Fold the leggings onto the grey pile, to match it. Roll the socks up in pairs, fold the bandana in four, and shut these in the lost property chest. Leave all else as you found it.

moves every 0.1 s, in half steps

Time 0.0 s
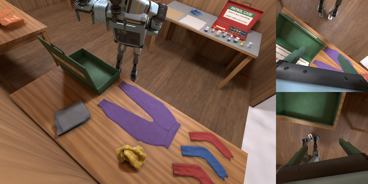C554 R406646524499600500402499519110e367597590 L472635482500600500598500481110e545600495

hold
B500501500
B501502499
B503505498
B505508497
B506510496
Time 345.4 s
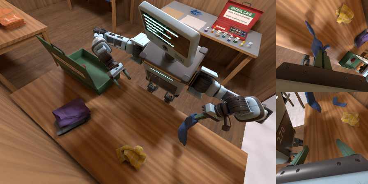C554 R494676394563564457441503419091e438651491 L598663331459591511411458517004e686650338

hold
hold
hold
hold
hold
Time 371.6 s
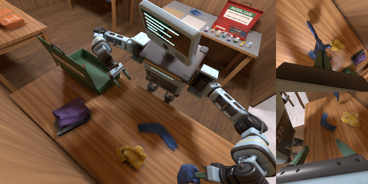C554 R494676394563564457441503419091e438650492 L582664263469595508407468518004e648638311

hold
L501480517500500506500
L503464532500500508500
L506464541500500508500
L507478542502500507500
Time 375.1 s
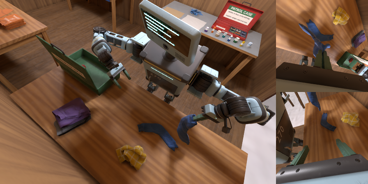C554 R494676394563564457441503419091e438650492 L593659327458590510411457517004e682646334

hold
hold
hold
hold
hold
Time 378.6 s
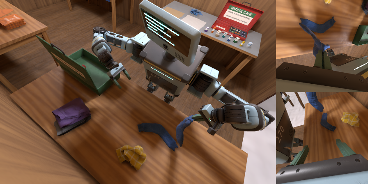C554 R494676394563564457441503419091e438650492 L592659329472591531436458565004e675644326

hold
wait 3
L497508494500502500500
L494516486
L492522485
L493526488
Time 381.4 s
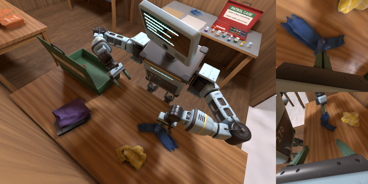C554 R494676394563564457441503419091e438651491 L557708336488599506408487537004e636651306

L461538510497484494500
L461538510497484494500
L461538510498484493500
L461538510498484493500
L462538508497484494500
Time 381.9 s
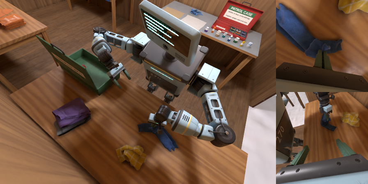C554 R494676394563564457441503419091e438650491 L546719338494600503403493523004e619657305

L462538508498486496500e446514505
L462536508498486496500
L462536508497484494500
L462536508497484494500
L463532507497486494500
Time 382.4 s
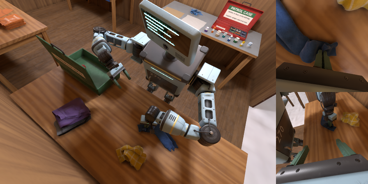C554 R494676394563564457441503419091e438650492 L536728341499600501400499509004e605661306

L477520504500490497500
L493506502500496500500
hold
hold
hold
hold
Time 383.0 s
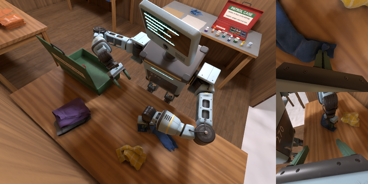C554 R494676394563564457441503419091e438650492 L533731341500600500400500505004e601663307

L494500500500498500500
L490500499500496500500
L487500499500496500500
L487500499500496500500
L489500500500496500500
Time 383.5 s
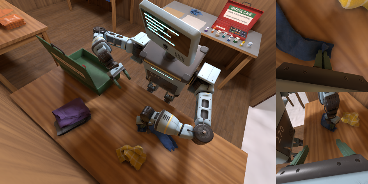C554 R494676394563564457441503419091e438650492 L530731341500600500400500502004e599663308

L489500500499494499500
L489498500
L489498500500496500500
L492500500
hold
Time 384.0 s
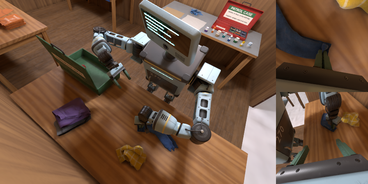C554 R494676394563564457441503419091e438650492 L528731341500600500400500499004e596663309

hold
hold
L499502499500500500510
L497506500500498500508
L494508500
L494506500500500500510
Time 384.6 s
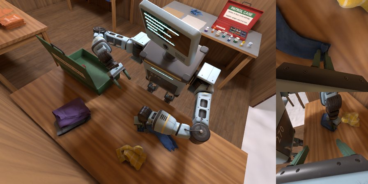C554 R494676394563564457441503419091e438650492 L527732341500600500400500498012e596664309

L492502500
L490500499500500500517
L487500499
L484500499500500500510
L487500499
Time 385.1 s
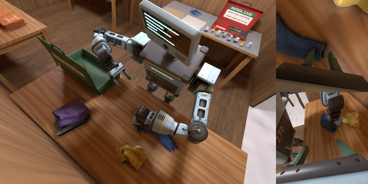C554 R494676394563564457441503419091e438650492 L524732341500600500400500498042e593665310

L492498500
L494494500
L497488500
L500478500
L501468499
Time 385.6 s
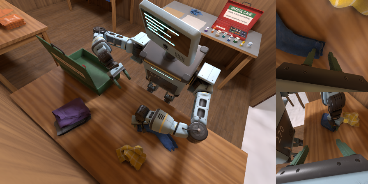C554 R494676394563564457441503419091e438650492 L523729341500600500400500498042e592663310

L501460499
L500460500e501472496
L499474501
hold
L500500500
hold
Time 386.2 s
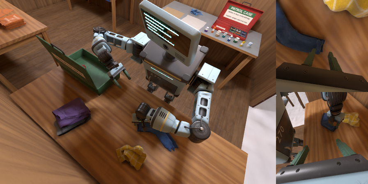C554 R494676394563564457441503419091e438650492 L523722341500600500400500498042e592659309

L506498497
L532486486500508500500
L561472472500516500500
L575468466501520501500
L574470468501520501504
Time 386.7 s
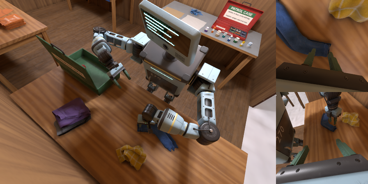C554 R494676394563564457441503419091e438650492 L534717336500600500400500508042e604656306

L566476471500520500500
L561484472500520497505
L559492473501520499500
L556498473500520500500e562490501
L551500474500520500500
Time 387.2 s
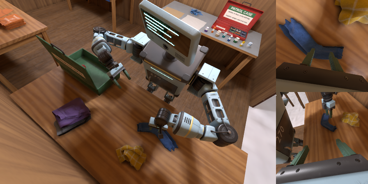C554 R494676394563564457441503419091e438650492 L550714329500600500404499526048e623653305

L550500476500522500504
L550502476501522499500
L550502476501520499500
L547502476500520500500
L546502477500520500504
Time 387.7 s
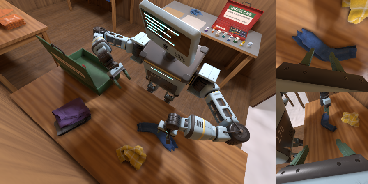C554 R494676394563564457441503419091e438650492 L564714322500600500411499545052e639653307

L545504479500520500500
L543504477500520500500
L540504477500520500500
L539506479499520499504
L538508480499522499500
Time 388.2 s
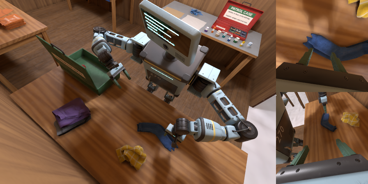C554 R494676394563564457441503419091e438650492 L575715317500600500421500561060e652653311

L535508480500522500500
L531508482500520500500
L529510483500520500503e526494513
L525512485501520499500
L521512487500518500500
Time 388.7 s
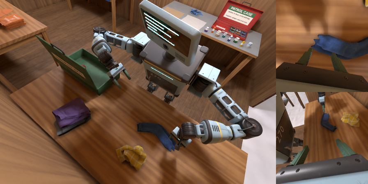C554 R494676394563564457441503419091e438650492 L583718312500600500434500575063e659653315

L512508493500512500500
hold
hold
L500500500
L499504499500500500503
L500520494503500503500
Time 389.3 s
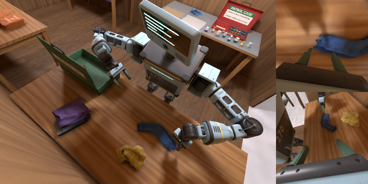C554 R494676394563564457441503419091e438650492 L585719311500600500438500579064e661653316

L498538490507500507505
L498542490509500508500
L498538493507500507500
L500532497504500504500
L500526500
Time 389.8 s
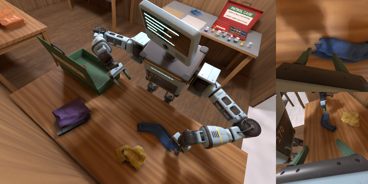C554 R494676394563564457441503419091e438650492 L584729309495600506438492578069e662657316

L500522500
L500518500
L500514500
L500510500
hold
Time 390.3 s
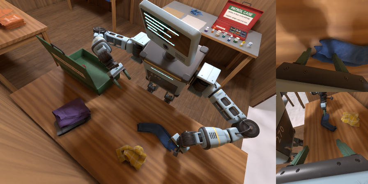C554 R494676394563564457441503419091e438650492 L584733309495600506439492578069e661658316

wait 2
L500500500
L500502500
L500504500
L500504500
L500504500
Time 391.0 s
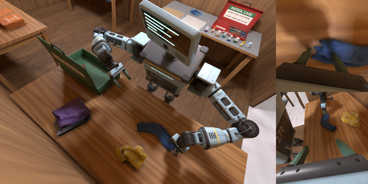C554 R494676394563564457441503419091e438650492 L584734309495600506439492578069e661659316

L500504500
L499504501
L499504501
L500504500
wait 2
L499504501501500501494
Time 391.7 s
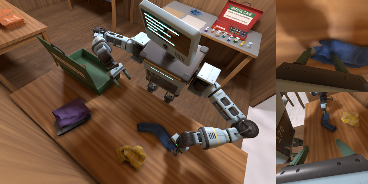C554 R494676394563564457441503419091e438650492 L584734309495600506438492578069e661659316

L499504504
L496504507504502501493
L495502509
L493502510504500501493
L493502510504500504500
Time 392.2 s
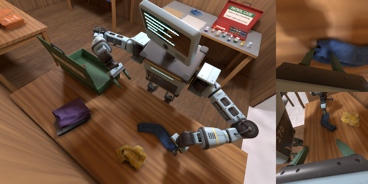C554 R494676394563564457441503419091e438650492 L584734310494600507439491578052e660659316

L495502509504500504493
L495502509
L493502507504500501494
L493502507506500503500
L493502507504500504493
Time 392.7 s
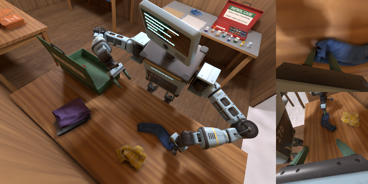C554 R494676394563564457441503419091e438650492 L582734311492599510438487578041e660659316

L495502509506502505500
L495502509506502505493
L493504507507500504500
L493502507509500505493
L493502507510500507500
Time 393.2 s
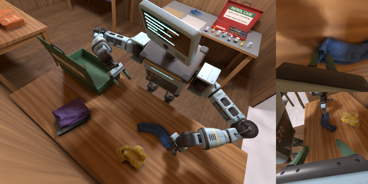C554 R494676394563564457441503419091e438650492 L581734313489598515439481577022e661660316

L495502506512500508493
L495502509513500509500
L496502507516500512494
L495502509520500516500
L496500504517500514495
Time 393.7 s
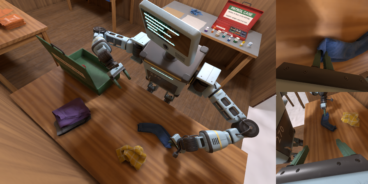C554 R494676394563564457441503419091e438650492 L580734315479594528442465574010e663660318

L497502503509500508495
hold
hold
hold
L497502500500500500490
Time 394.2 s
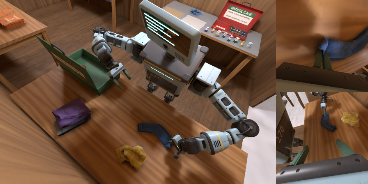C554 R494676394563564457441503419091e438650492 L580734315475592531444460572005e664661318

hold
hold
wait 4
L497498500493500493500
L497494500483500486500
L499490501477500484500
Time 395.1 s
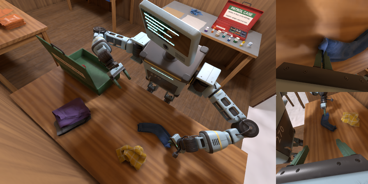C554 R494676394563564457441503419091e438650492 L579734315480595526442467574005e663660317

L497490503477500484500
L496490504480500484500
L496490504480500484500
L495492506478500482500
L493492507478500482500
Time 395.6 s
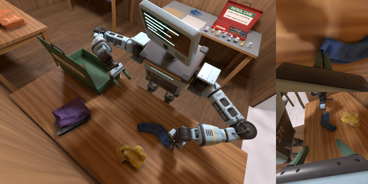C554 R494676394563564457441503419091e438650492 L579731316495600506438492578005e656660314

L493492510480500484500
L493492510480500484500
L493494510478500482500
L492496509478500482500e444496481
L492498509478500482500
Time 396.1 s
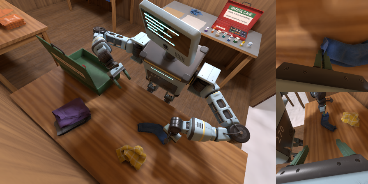C554 R494676394563564457441503419091e438650492 L577729319511599487439517577005e644660309

L492498509480500484500
L493498510480502484500
L493498510477502484500
L493500510477500484500
L493502507480500484500e429496494
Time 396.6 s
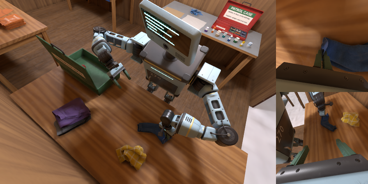C554 R494676394563564457441503419091e438650492 L575729321523592469443539573005e628661306

L495502506480500484500e426482494
L495500506480500484500e421480500
L496502507480500484500e424482503
L497504503480500484500e425482507
L499504501480500484500e423484513
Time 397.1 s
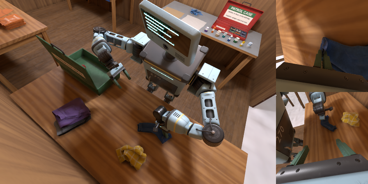C554 R494676394563564457441503419091e438650492 L573730323538579452452561562005e608657305

L499502501478500485500e427484514
L499502501487500491500
hold
hold
hold
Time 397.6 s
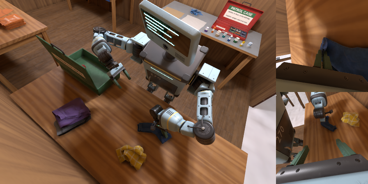C554 R494676394563564457441503419091e438650492 L573730323544571444456571556005e598655307

hold
hold
hold
hold
L505496494504500504510
L510490490510500507523
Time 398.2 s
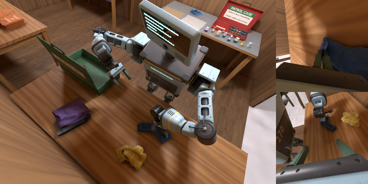C554 R494676394563564457441503419091e438650492 L574730322542573446455568557013e600654307

L510490490513500509500
L504492496513500509511
L499496501515500511500
L495500506516500512504
L492500509517498514500
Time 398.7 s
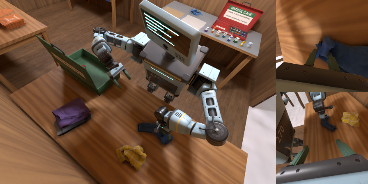C554 R494676394563564457441503419091e438650492 L574728322534584457449555566035e611651305

L492500512517498514503
L489502515517500514500
L489504515517500514500
L489504515517500514500
L489504515517500514500e527498501
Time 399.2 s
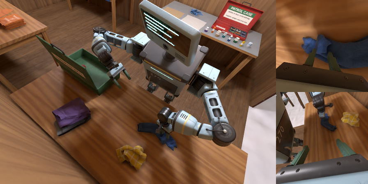C554 R494676394563564457441503419091e438650492 L571729326523593471442537573038e620651305

L489506515517500514500e527498501
L489506515517500514503
L489508515517500514500
L489510515517500514504
L488512516519500515500
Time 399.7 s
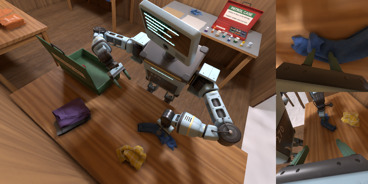C554 R494676394563564457441503419091e438650492 L568731330511599487439517577043e627652305

L488510516517500514500
L492506509510500507500
hold
hold
hold
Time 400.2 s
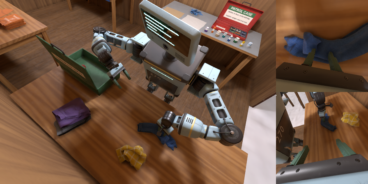C554 R494676394563564457441503419091e438650492 L567732331506600493439509578043e630654305

L501488501501500501500
L500476503503498503500
L500474500503498503500
L503482497503498503500
L511490485504498504500
